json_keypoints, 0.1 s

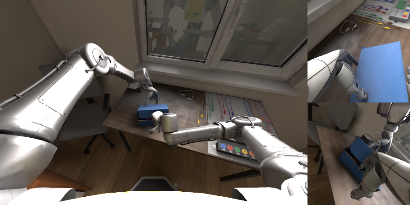R 478 -15 88, 1 0 -100, 93 36 1, 50, tips 11 5 134, 16 97 135, 6 47 80, -11 43 71. L 650 13 98, -51 13 -85, -55 71 44, 62, tips 10 3 134, 17 -103 136, 7 -47 80, -11 -44 71. Base. Head 0 49. Camera 135 -1 705, 66 0 -75, 0 -100 0
{"right": {"points": [476.6, -14.6, 208.1, 445.4, -27.5, 87.7, 510.9, -1.9, 88.6], "thumb": [11.2, 5.4, 133.9], "index": [15.8, 97.3, 135.4], "middle": [6.5, 46.7, 79.7], "ring": [-10.6, 43.3, 71.1]}, "left": {"points": [711.4, -2.4, 200.2, 628.0, 42.5, 116.0, 672.6, -15.8, 80.3], "thumb": [9.9, 2.6, 134.0], "index": [16.7, -103.1, 135.6], "middle": [7.0, -47.2, 79.9], "ring": [-10.8, -43.6, 71.1]}, "base": [0.0, 0.0, 0.000], "head": [-0.001, 0.849]}

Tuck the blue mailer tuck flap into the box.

{"right": {"points": [502.4, -14.4, 219.8, 457.3, -28.2, 103.6, 524.7, -1.7, 97.1], "thumb": [11.5, 5.4, 133.9], "index": [14.6, 101.0, 134.9], "middle": [6.3, 47.0, 79.6]}, "left": {"points": [712.1, -1.8, 199.1, 627.5, 41.9, 116.1, 670.3, -14.6, 80.6], "thumb": [10.2, 2.7, 134.2], "index": [17.7, -99.4, 136.7], "middle": [7.0, -47.2, 80.0], "ring": [-10.8, -43.6, 71.2]}, "head": [0.001, 0.849]}
